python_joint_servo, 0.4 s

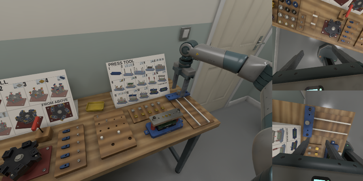R joints 88 66 -85 89 -90 93 -65, 596 -514 953, -1 1 -100, -100 4 1, 72. L joints 113 76 -81 128 -65 110 -99, 391 401 1126, 0 0 -100, 41 -91 0, 128. Torso joints 683. Base. Camera 134 -34 1422, 73 -31 -61, -39 -92 0
right.servo_j([1.541, 1.155, -1.484, 1.561, -1.573, 1.629, -1.130])
right.gripper.move(0.072)
left.servo_j([1.971, 1.320, -1.416, 2.232, -1.139, 1.926, -1.721])
left.gripper.move(0.128)
torso.move(0.683)
base.move(0.000, 0.000, 0.000)

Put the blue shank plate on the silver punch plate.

right.servo_j([1.493, 1.048, -1.488, 1.189, -1.613, 1.569, -1.387])
left.servo_j([1.971, 1.321, -1.416, 2.234, -1.138, 1.926, -1.721])
